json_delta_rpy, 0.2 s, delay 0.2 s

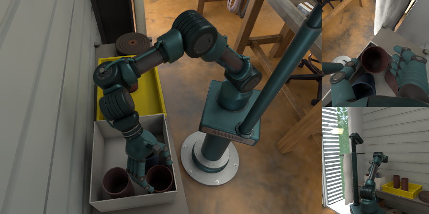R 249 572 200, -55 34 -76, 46 89 6, 87, tips 0 -54 145, 35 51 146, 12 51 146, -12 51 147, -35 51 146. Camera 167 773 853, 18 -55 -82, -95 -31 0

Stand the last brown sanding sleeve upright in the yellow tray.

{"arm": {"position": {"x": 0.1, "y": 0.4, "z": -13.5}, "grip": 0.68}}
